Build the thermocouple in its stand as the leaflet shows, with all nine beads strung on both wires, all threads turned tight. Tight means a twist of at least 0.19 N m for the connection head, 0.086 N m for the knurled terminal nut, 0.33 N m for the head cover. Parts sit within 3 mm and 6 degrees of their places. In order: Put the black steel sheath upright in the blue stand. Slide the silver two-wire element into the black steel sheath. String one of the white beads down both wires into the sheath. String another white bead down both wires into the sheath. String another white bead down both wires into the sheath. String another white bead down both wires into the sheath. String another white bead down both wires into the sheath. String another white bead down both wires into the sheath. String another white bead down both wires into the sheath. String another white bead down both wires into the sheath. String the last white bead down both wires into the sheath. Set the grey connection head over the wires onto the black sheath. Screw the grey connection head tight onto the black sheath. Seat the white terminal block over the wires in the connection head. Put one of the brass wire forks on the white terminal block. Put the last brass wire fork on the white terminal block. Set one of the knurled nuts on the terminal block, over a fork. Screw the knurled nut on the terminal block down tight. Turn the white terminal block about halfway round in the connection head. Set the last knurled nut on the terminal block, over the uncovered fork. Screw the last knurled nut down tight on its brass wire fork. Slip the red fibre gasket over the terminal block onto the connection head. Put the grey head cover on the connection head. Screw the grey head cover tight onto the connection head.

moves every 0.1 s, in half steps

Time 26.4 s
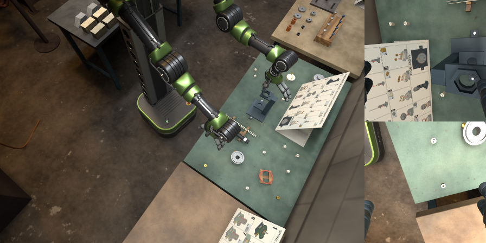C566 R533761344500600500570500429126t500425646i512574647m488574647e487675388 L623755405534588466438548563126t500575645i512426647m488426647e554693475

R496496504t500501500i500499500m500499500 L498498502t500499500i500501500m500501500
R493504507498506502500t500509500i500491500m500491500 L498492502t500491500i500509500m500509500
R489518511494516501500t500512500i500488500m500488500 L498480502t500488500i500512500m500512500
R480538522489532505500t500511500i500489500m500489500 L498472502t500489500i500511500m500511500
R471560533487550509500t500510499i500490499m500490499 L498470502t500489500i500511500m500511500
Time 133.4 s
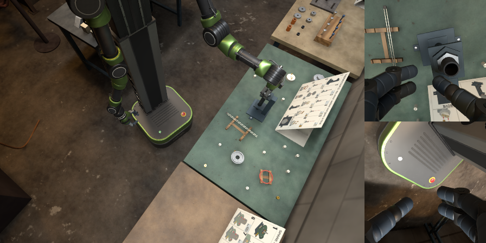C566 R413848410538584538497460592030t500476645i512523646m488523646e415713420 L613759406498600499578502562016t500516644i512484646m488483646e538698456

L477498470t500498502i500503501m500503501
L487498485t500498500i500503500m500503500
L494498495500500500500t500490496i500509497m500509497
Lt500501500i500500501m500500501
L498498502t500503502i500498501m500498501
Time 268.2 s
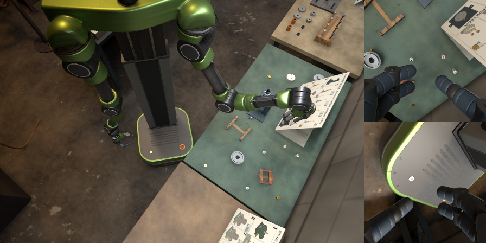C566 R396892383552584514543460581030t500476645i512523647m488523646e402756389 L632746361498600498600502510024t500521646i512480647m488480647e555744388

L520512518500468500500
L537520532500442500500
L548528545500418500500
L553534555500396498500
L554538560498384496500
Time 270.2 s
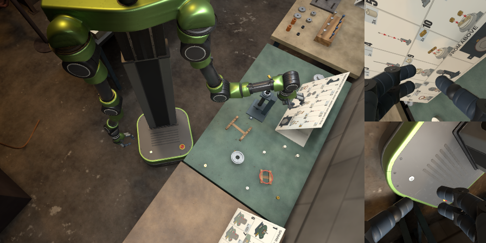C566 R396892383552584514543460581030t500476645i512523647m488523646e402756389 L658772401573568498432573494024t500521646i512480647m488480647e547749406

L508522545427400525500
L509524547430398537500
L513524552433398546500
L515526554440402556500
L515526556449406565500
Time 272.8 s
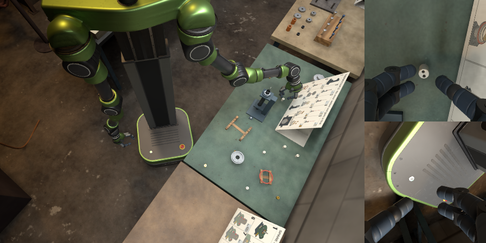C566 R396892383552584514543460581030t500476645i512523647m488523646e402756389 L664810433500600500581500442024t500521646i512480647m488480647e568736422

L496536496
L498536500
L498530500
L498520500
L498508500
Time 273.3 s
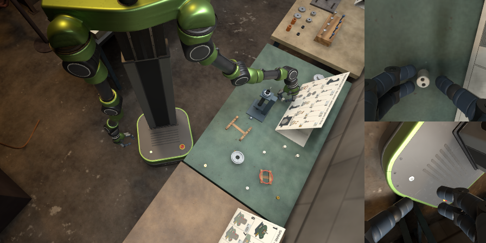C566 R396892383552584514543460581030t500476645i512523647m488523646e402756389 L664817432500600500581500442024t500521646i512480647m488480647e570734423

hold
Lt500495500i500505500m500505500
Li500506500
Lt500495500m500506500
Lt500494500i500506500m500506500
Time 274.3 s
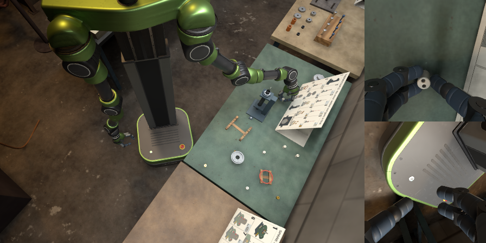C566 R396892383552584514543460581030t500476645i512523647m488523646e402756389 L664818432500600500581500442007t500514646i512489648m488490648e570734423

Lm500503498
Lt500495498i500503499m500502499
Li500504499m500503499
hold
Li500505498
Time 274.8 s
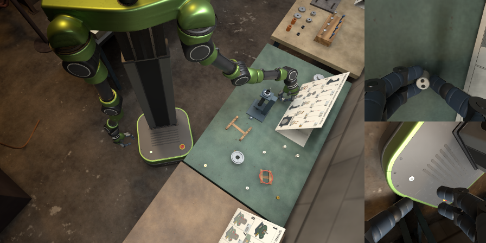C566 R396892383552584514543460581030t500476645i512523647m488523646e402756389 L664818432500600500581500442006t500512645i512489647m488489647e570734423

hold
hold
L498484500
L498464500
L498436500
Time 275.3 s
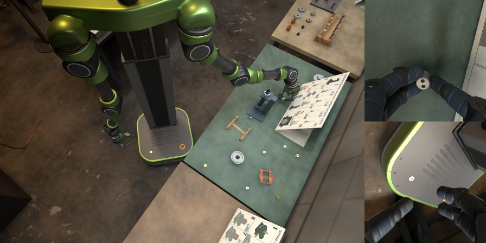C566 R396892383552584514543460581030t500476645i512523647m488523646e402756389 L664816432500600500581500442006t500512645i512489647m488489647e569735423

L498410500
L492386499500502500500t500495498m500504498
L484368494500504500500i500505498
L471358491500506500500
L457356484500508502500
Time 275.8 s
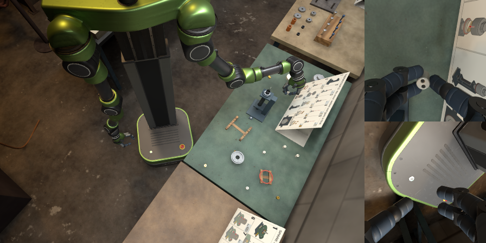C566 R396892383552584514543460581030t500476645i512523647m488523646e402756389 L662793431501600500580499440006t500512645i512489647m488489646e564739421

L440358478500510502500
L426366473500510502500
L415374468500512502500
L405382465500512502500
L397388462500514502500
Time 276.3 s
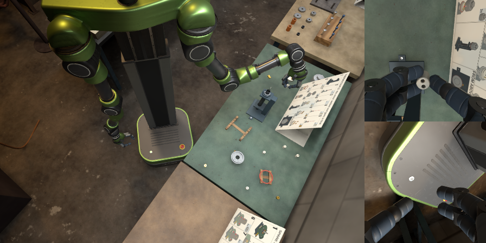C566 R396892383552584514543460581030t500476645i512523647m488523646e402756389 L650768427501600500576499435006t500512645i512489647m488489646e557744419

L393394461500514502500
L391404459500514502500
L391418459498514504500
L399442462498512504500
L411470467500510502500
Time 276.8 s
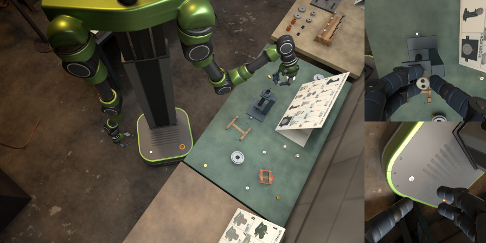C566 R396892383552584514543460581030t500476645i512523647m488523646e402756389 L626747418501600500569499428006t500512645i512489647m488489646e550748417

L434492475500508502500
L457506484
L477508492
L488508495
hold
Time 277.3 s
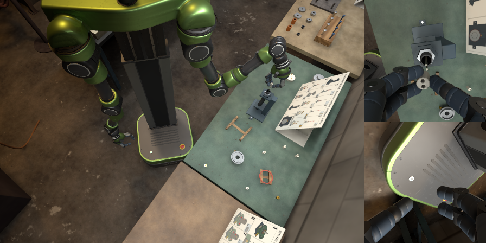C566 R396892383552584514543460581030t500476645i512523647m488523646e402756389 L617747414500600500567500425006t500512645i512489647m488489646e544750415

hold
hold
hold
L502506502502494500500
L508512503504488500500
L510516503506488501500
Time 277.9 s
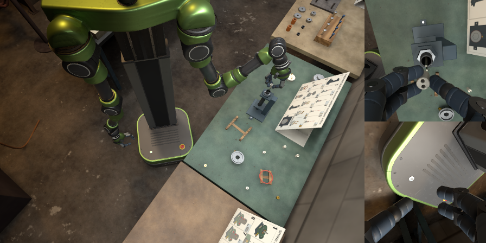C566 R396892383552584514543460581030t500476645i512523647m488523646e402756389 L617748414500600501569501427006t500512645i512489647m488489646e543751414

L508516503506490501500
L504514500
L500512500
L498512500500498500500
L498512502
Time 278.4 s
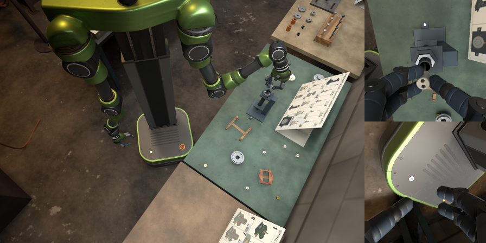C566 R396892383552584514543460581030t500476645i512523647m488523646e402756389 L619751414499600503572503430006t500512645i512489647m488489646e542751414

L498516502
L500518502500502500500
L498524500
L498526500500504500500
L498526500
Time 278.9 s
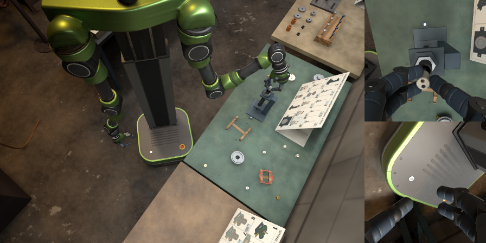C566 R396892383552584514543460581030t500476645i512523647m488523646e402756389 L619756414499600503571503430006t500512645i512489647m488489646e539752413

L498522500
L498520500
L498518500
L498512500
hold
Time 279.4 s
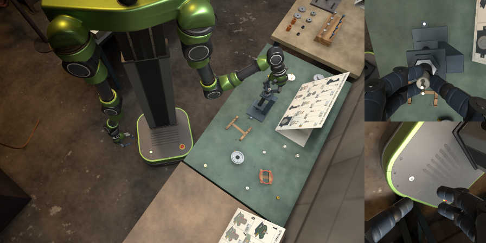C566 R396892383552584514543460581030t500476645i512523647m488523646e402756389 L619760414499600503571503429006t500512645i512489647m488489646e537753413

hold
hold
hold
hold
L500502500
hold
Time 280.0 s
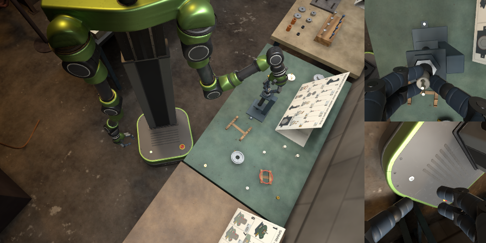C566 R396892383552584514543460581030t500476645i512523647m488523646e402756389 L619760414499600503571503429006t500512645i512489647m488490646e537753413

hold
Lt500496498i500504498m500503499
Lt500499500i500501500m500501500
Lt500501500i500499500m500499500
Lt500502500i500498500m500498500
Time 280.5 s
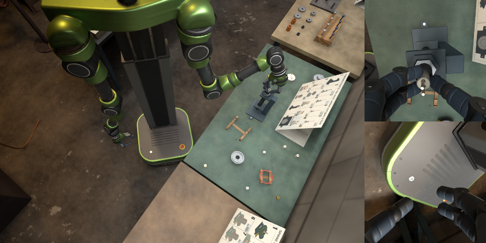C566 R396892383552584514543460581030t500476645i512523647m488523646e402756389 L619760414499600503571503429008t500514646i512489647m488489646e537753413

Lt500503500i500496500m500496500
Lt500504500i500495500m500495500
L498500502t500506500i500492501m500492501
Lt500504500i500492501m500492501
Lt500502500
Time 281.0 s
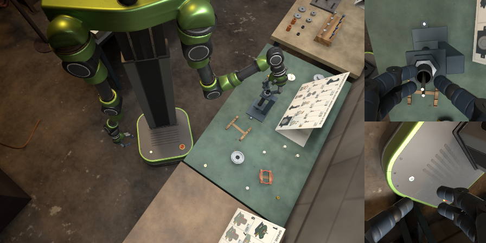C566 R396892383552584514543460581030t500476645i512523647m488523646e402756389 L619761414499600503571503429021t500520646i512481647m488481647e537753413

Li500499500m500498500
L498496500t500501500i500499500m500499500
L498482500
L498466498
L499450488500504498500
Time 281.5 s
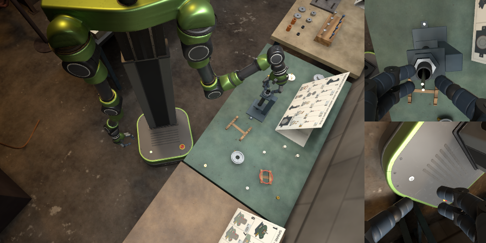C566 R396892383552584514543460581030t500476645i512523647m488523646e402756389 L619758414499600503571503429024t500521646i512480647m488480647e538752413

L499446472498510496500
L497456443499524494500
L498472415497538492500
L499490385497554490500
L499504367495568487500
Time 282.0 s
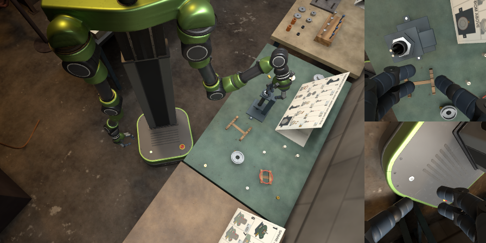C566 R396892383552584514543460581030t500476645i512523647m488523646e402756389 L619751399505600502552499414024t500521646i512480647m488480647e542751410

L498524357495580489500
L498548357497588490500
L497574363499592490500
L498594375499592490500
L497612387501590490500
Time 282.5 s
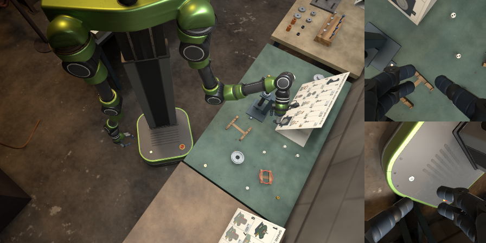C566 R396892382552584514543460581030t500476645i512523647m488523646e402756389 L619764370512599496491497400024t500521646i512480647m488480647e541752404

L498624397503588490500
L497632405507588489500
L497632409509586489500
L497628411511584495500
L498622415512580505500
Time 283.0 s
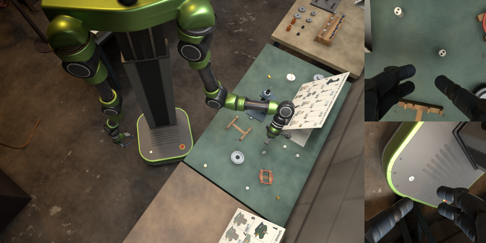C566 R396892382552584514543460581030t500476645i512523647m488523646e402756389 L619789352514599494439504421024t500521646i512480647m488480647e542751397

L501608428513572515500
L501592444514558521500
L500568464510538519500
L496546482507522513500
L497526494
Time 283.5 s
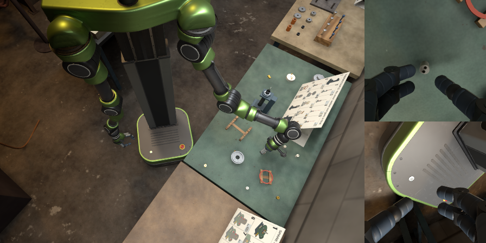C566 R396892382552584514543460581030t500476645i512523647m488523646e402756389 L619807341501600499414501449024t500521646i512480647m488480647e556742387

L496512498
L498504500
hold
hold
hold
hold
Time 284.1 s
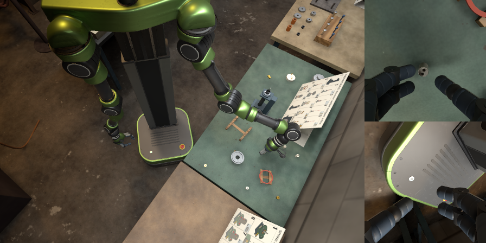C566 R396892382552584514543460581030t500476645i512523647m488523646e402756389 L619809341500600500413500451024t500521646i512480647m488480647e557742386

hold
hold
L498496502
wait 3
L498508502
L498520504500500502500
L498530502
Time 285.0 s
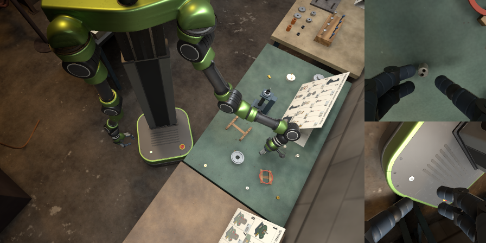C566 R396892382552584514543460581030t500476645i512523647m488523646e402756389 L619811341500600500413500451024t500521646i512480647m488480647e557741386

L498536502
L498534502
L498530502
L498518502
hold
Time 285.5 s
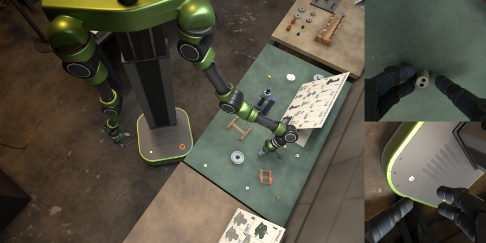C566 R396892382552584514543460581030t500476645i512523647m488523646e402756389 L619818341499600500413499451024t500521646i512480647m488480647e559740386

hold
Lt500495500i500505500m500505500
Li500506500
Lt500495500i500506500m500505500
Lt500494500i500506500m500506500
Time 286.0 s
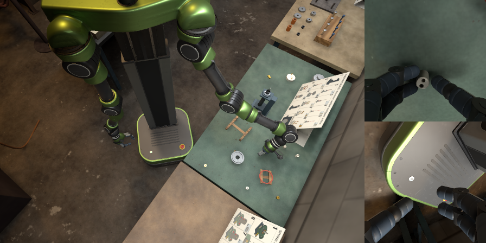C566 R396892382552584514543460581030t500476645i512523647m488523646e402756389 L619818341499600500413499451014t500516646i512485647m488485647e559740386

Lt500495500i500506500m500505500
Lt500495500i500506500m500505500
Lt500499500i500504500m500506500
Lt500497499i500503499m500502499
Lt500493497i500505497m500504498
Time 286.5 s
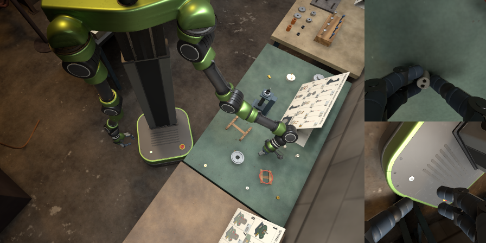C566 R396892382552584514543460581030t500476645i512523647m488523646e402756389 L619818341499600500413499451007t500513646i512489648m488489647e559740386

hold
Li500505498m500504498
Lm500505498
hold
hold
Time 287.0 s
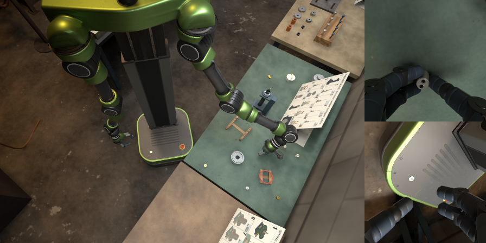C566 R396892382552584514543460581030t500476645i512523647m488523646e402756389 L619818341499600500413499451006t500512645i512489647m488489647e559740386

L500482502
L500464502500498498500
L499448510497492494500
L496438520495482487500
L494426542493466487500
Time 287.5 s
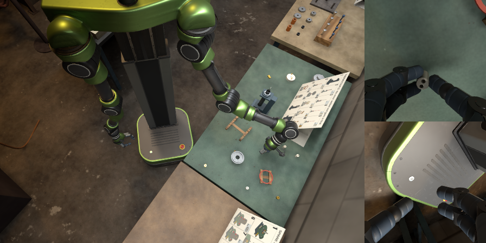C566 R396892382552584514543460581030t500476645i512523647m488523646e402756389 L619810343504600498416502445006t500512645i512489647m488489647e555743388

L494414560491450489500i500506498
L494398580492432495500
L495388592496418504500
L494378600499408510500
L496376602501402514500
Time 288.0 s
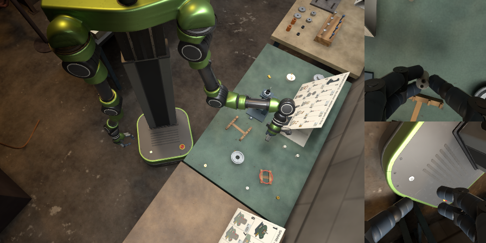C566 R396892382552584514543460581030t500476645i512523647m488523646e402756389 L619788360506600498455501411006t500512645i512489647m488489647e543750399

L496374604501396514500
L496374604501392512500
L496374604499386508500
L494376604500384504500
L494380608500384502500
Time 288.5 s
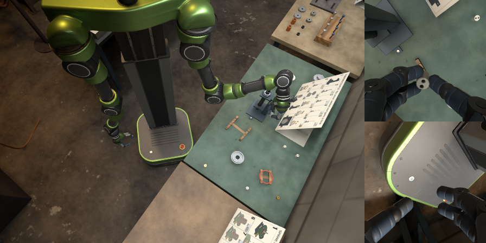C566 R396892383552584514543460581030t500476645i512523647m488523646e402756389 L618762381500600499532499405006t500512645i512489647m488489647e540752405

L493386612500386500500
L495400618502392500500
L494420622502400500500
L495450614502416500500
L496478602502434500500
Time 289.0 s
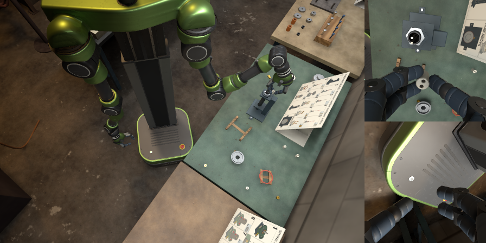C566 R396892383552584514543460581030t500476645i512523647m488523646e402756389 L617745405500600499587499450006t500512645i512489647m488489647e542751410

L497498574502454500500
L497508550502472500500
L497510526502486500500
L499508514
hold
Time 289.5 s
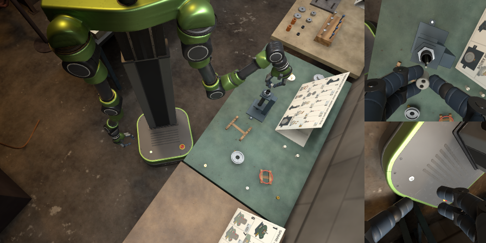C566 R396892383552584514543460581030t500476645i512523647m488523646e402756389 L617746413500600500594500465006t500512645i512489647m488489647e541752412

hold
hold
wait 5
L504508502500500502500
L508516505500502504500
L509520507499502506500
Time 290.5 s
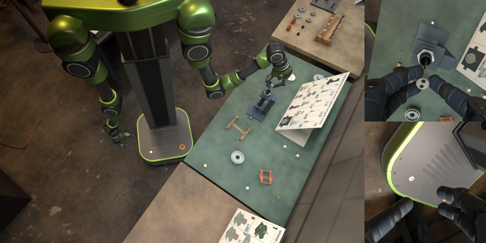C566 R396892383552584514543460581030t500476645i512523647m488523646e402756389 L618748414499600500594501465006t500512645i512489647m488489647e541752412

L507518507
L504516504
L500514502
L498512502
L498512502
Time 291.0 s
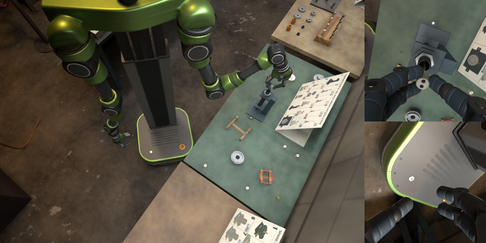C566 R396892383552584514543460581030t500476645i512523647m488523646e402756389 L619751414497600500593503464006t500512645i512489647m488489647e540752412

L498514502502502500500
L498518500
L498522500500504500500
L498526500500506498500
L498526500
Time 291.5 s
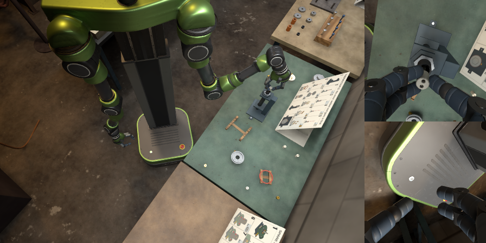C566 R396892383552584514543460581030t500476645i512523647m488523646e402756389 L619756414497600500593503463006t500512645i512489647m488489647e538753412

L498524500
L500520500500502500500
L498518502
L498512502
L498506502
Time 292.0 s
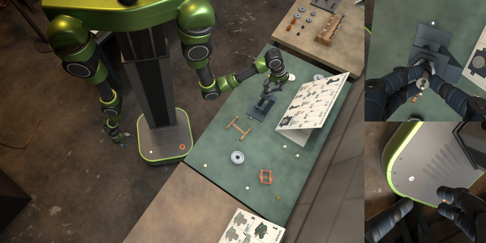C566 R396892383552584514543460581030t500476645i512523647m488523646e402756389 L619760415497600501592503461006t500512645i512489647m488489647e535753411

hold
hold
Lt500497499i500503499m500503499
Lt500499500i500499500m500501500
Lt500502500i500498500m500498500
Lt500503500i500497500m500497500
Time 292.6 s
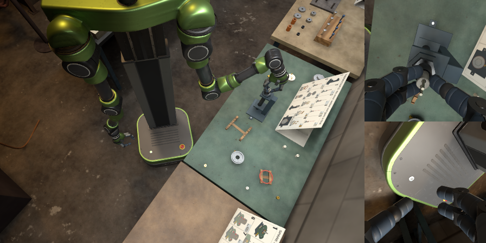C566 R396892383552584514543460581030t500476645i512523647m488523646e402756389 L619760415497600501592503461008t500513646i512488647m488488647e535753411

Lt500504500i500496500m500496500
Lt500506500i500492500m500493500
Li500492500m500495500
Li500495500
Li500499500
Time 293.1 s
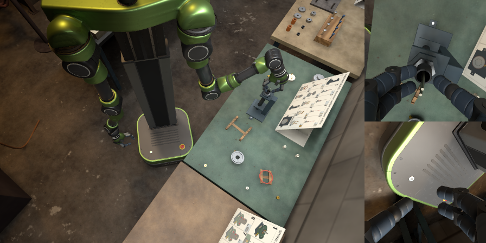C566 R396892383552584514543460581030t500476645i512523647m488523646e402756389 L619760415497600501592503461021t500519646i512481647m488481647e535753411

hold
L498490500t500501500i500499500m500499500
L498474500i500499500
L497458494500502500500
L494446481500504500500
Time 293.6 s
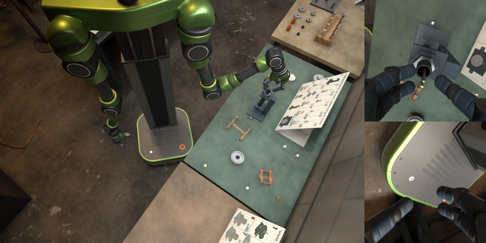C566 R396892383552584514543460581030t500476645i512523647m488523646e402756389 L619756414497600501592503460023t500521646i512480647m488480647e536753412

L488450457500514500500
L481464426500526500500
L472484393500540500500
L467498368500554500500
L464512354498562500500
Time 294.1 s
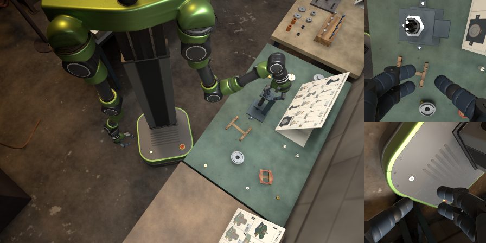C566 R396892383552584514543460581030t500476645i512523647m488523646e402756389 L615751398498600502582503443023t500521646i512480647m488480647e538752408

L462528350498568500500
L462542352498570500500
L462556354498572500500
L462566358496572500500
L463572360496570500500
